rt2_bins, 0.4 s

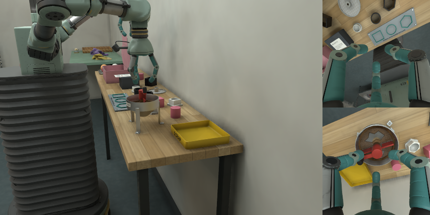R 398 -481 191, 0 1 -100, 76 66 0, 54, tips 0 -35 147, 31 17 147, -31 17 147. L 448 -52 338, 0 0 -100, 0 -100 0, 39, tips 0 28 146, 24 -14 147, -24 -14 147. Base. Camera 171 -1456 395, 28 91 -30, 95 -30 -2

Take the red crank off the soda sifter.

0 128 129 116 128 128 128 174 128 132 128 125 126 128 131 126 128 128 128 128 128 128 128 185 128 128 128 128 128 128 128 128 128 128 128 128
